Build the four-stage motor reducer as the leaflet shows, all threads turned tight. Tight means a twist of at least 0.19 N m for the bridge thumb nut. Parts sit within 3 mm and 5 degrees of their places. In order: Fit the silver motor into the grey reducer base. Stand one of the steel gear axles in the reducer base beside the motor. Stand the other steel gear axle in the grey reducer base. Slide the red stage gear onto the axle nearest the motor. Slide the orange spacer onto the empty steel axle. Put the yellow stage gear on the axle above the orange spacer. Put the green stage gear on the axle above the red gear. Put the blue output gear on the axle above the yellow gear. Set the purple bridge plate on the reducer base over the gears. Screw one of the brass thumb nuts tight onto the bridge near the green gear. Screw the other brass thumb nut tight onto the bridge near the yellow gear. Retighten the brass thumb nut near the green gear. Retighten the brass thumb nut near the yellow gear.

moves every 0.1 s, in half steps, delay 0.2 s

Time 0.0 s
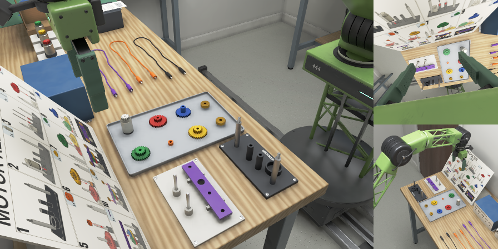C541 R459569350500600500451500587104e550483418

hold
B500500506
B500500521
B500500537
B500500546
B500500542
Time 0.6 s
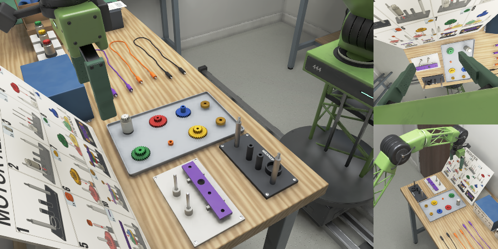C541 R462569346500600500449500586104e552483415

B500500527
hold
hold
hold
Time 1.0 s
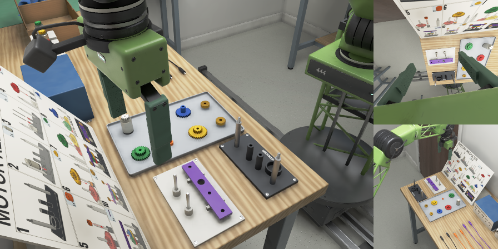C541 R482569323500600500439500579104e562483403

hold
hold
R493506524500486500460
R485514546500472500460
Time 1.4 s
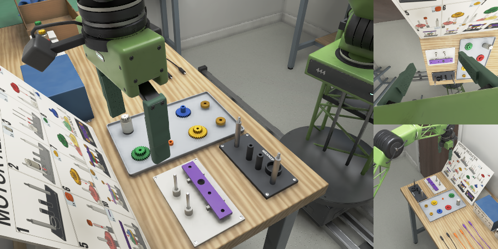C541 R481569324500600500439500579104e562483403

R481516558500466500460
R481518558500466500460
R481518558500466500464
R481516558500466500500
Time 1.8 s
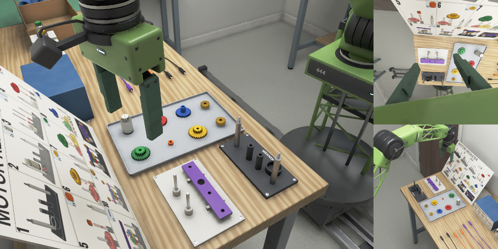C541 R478572333500600500424500565073e561480408

R483518558500466500500
R483518558500466500500
R481520558502466500500
R481520556502464500500
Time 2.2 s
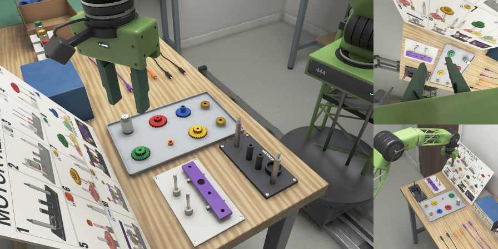C541 R475576346500600500410500544044e560477415

R481520556500464500500
R483520558500466500500
R481522556500466500500
R483522556500466500500
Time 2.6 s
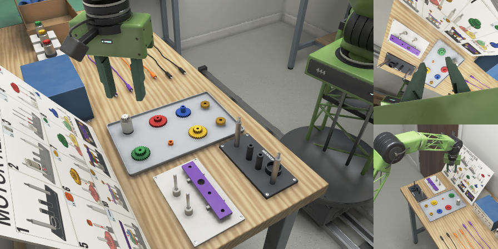C541 R470580359500600500402500518044e558475421

R483524554500466500500
R483526554500466500500
R481530554500466500500
R483530554502466500500
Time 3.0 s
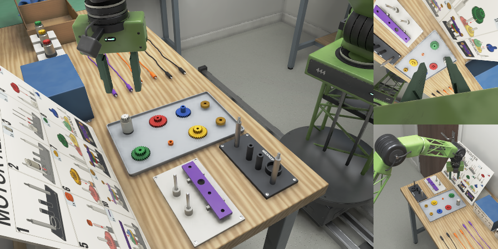C541 R467585369500600500400500495044e555474427

R485534550502466500500
R485538546500466500500
R489542536500468500500
R492542522500472500500
